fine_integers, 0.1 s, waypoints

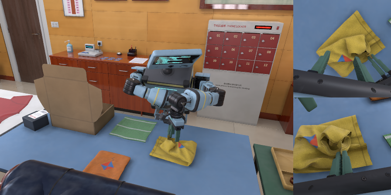R 534 115 811, 71 -1 -71, -2 -100 0, 4. L 648 163 895, 1 1 -100, -86 -51 -1, 60. Base. Camera 1581 301 1536, -87 -28 -41, -31 95 1
53409,11494,81063,28971,-226,12032,359,64813,16281,89465,-27214,15500,-72,6023,0,0,0

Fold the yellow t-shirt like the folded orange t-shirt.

52648,11177,81210,28980,-223,12009,571,65436,15414,88956,-28133,13750,-195,6023,39,79,-5
